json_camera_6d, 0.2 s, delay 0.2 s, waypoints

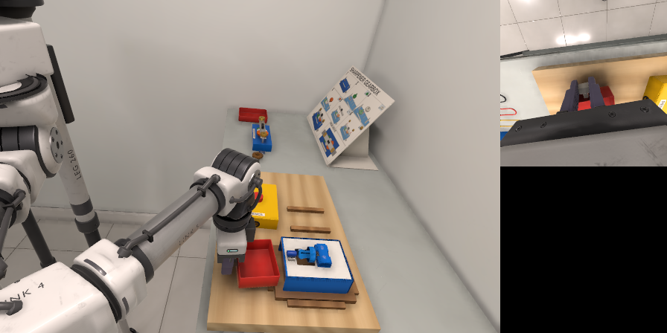R -48 194 569, -11 82 56, -12 -57 81, 19. Base. Camera 546, 9 -82 -56
{"arm": {"position": [-0.048, 0.194, 0.569], "rotation": [-0.986, -0.021, -0.164, -0.124, -0.570, 0.812], "gripper": 0.019}, "base": [0.000, 0.000, 0.000]}

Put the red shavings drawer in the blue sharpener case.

{"arm": {"position": [-0.036, 0.197, 0.569], "rotation": [-0.986, -0.017, -0.166, -0.127, -0.569, 0.812], "gripper": 0.001}, "base": [0.000, 0.000, 0.000]}
